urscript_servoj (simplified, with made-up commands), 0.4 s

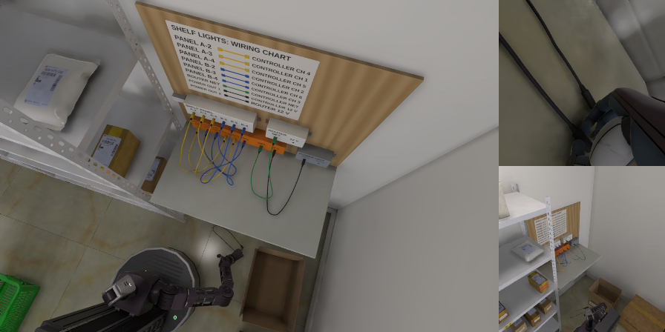R joints 21 61 -76 85 -2 -47 94, 366 -414 -1, -9 -24 -97, 93 -36 1, 2, tips 14 29 91, 15 50 92, 6 36 62, -9 34 55, -18 33 50. Torso joints 25. Base. Camera 370 -474 1977, 31 10 -94, 32 -95 1
servoj([0.3718, 1.0732, -1.3213, 1.4769, -0.0381, -0.8172, 1.6358])
rq_move(249)
set_thumb([0.014, 0.029, 0.091])
set_index([0.015, 0.050, 0.092])
set_middle([0.006, 0.036, 0.062])
set_ring([-0.009, 0.034, 0.055])
set_little([-0.018, 0.033, 0.050])
set_torso([0.025])
set_base([0.000, 0.000, 0.0000])

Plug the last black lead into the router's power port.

servoj([0.3712, 1.0760, -1.3217, 1.4854, -0.0348, -0.8225, 1.6327])
rq_move(255)
set_thumb([0.014, 0.031, 0.089])
set_index([0.016, 0.047, 0.090])
set_middle([0.006, 0.036, 0.058])
set_ring([-0.009, 0.034, 0.052])
set_little([-0.018, 0.033, 0.048])
set_base([0.000, 0.000, -0.0001])
